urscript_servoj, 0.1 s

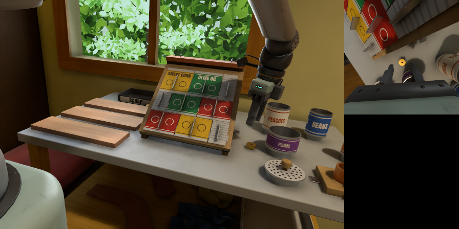R joints 32 60 5 63 4 58 -101, 634 -301 95, 4 12 -99, 94 -35 0, 44. Torso joints 575. Base. Camera -46 -257 326, 90 27 -34, 31 -95 6
servoj([0.5532, 1.0542, 0.0829, 1.0957, 0.0652, 1.0185, -1.7623])
rq_move(153)
set_torso([0.575])
set_base([0.000, 0.000, 0.0000])

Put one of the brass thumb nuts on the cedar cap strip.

servoj([0.5745, 1.1227, 0.1060, 1.0606, 0.0441, 0.9969, -1.8637])
